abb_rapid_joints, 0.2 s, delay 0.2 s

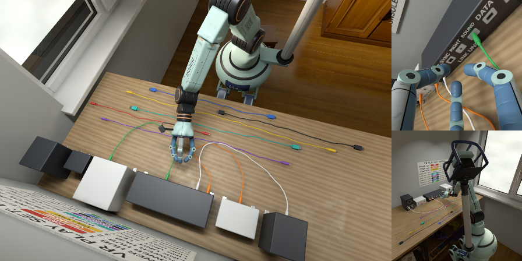R joints 23 19 116 129 43 29, 607 -121 867, 89 18 -42, -41 -13 -91, 24, tips 0 -20 146, 17 10 146, -17 9 146. Torso joints 97. Base. Camera 795 49 1649, -38 -18 -91, -31 95 -6
MoveAbsJ [22.6,19.2,115.9,128.8,42.9,29.1], vmax, fine, tool0;
g_MoveTo 23.5;
Set_thumb [0.0,-19.7,146.4];
Set_index [17.3,10.1,146.4];
Set_middle [-17.2,9.4,146.5];
Set_torso [96.7];
Set_base [0.0,0.0,0.0];

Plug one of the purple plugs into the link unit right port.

MoveAbsJ [18.4,13.4,116.0,96.1,45.2,42.3], vmax, fine, tool0;
g_MoveTo 10.9;
Set_thumb [0.0,-12.5,144.6];
Set_index [9.6,5.6,143.6];
Set_middle [-9.5,5.6,143.6];
Set_base [0.1,0.0,0.0];
